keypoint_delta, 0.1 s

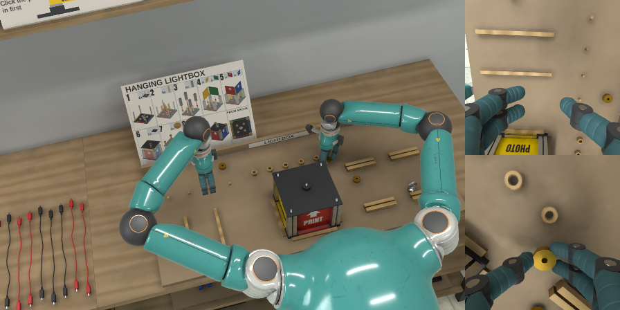R 202 1495 1183, 0 100 0, 50 0 86, 17, tips 0 -17 145, 12 16 146, -12 17 146. L -182 1342 998, 0 100 0, -22 0 98, 38, tips 0 28 145, 12 -27 147, -12 -27 147. Base. Camera 1549, -6 77 63, 100 8 0

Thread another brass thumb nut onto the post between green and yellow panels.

R499454489510500512491500489t500504499i500497499m500497499 L500500500499500504501500495t500500500i500501500m500500500 B500500500
